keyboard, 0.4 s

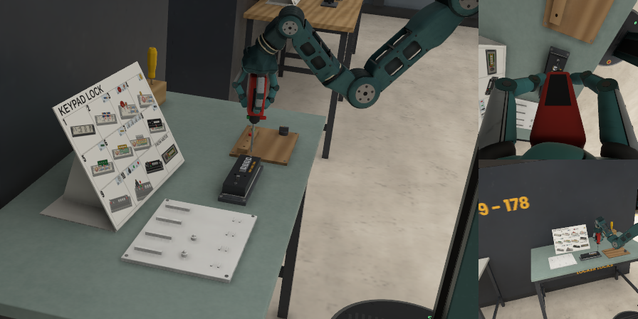R 93 552 1619, 0 100 -2, 91 -1 -42, 41, tips 0 -30 151, 26 15 151, -23 13 151. Base. Camera 744, 4 40 91, 100 -9 0

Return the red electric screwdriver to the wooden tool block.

> r5 w1 x15
